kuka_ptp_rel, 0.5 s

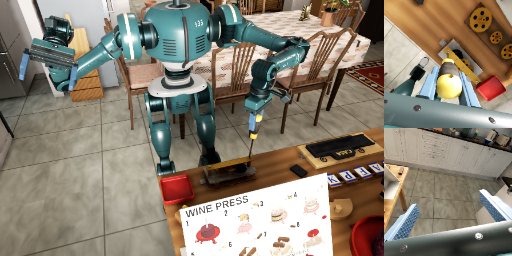R joints -1 60 50 132 -121 87 -5, 402 -468 474, 90 -17 -41, 3 -90 43, 110. L joints 81 37 -79 96 83 -96 -90, 487 159 243, 2 -1 -100, 54 -84 2, 32. Torso joints 438. Base. Camera 1154 -261 816, -76 21 -61, 28 96 -1

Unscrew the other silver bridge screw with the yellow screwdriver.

R: PTP_REL {A1 0.07, A2 0.12, A3 0.00, A4 -0.09, A5 0.08, A6 0.02, A7 0.03}
L: PTP_REL {A1 -0.95, A2 -1.19, A3 1.61, A4 -1.36, A5 -0.69, A6 -2.02, A7 58.88}
L: GRIP(0.0)
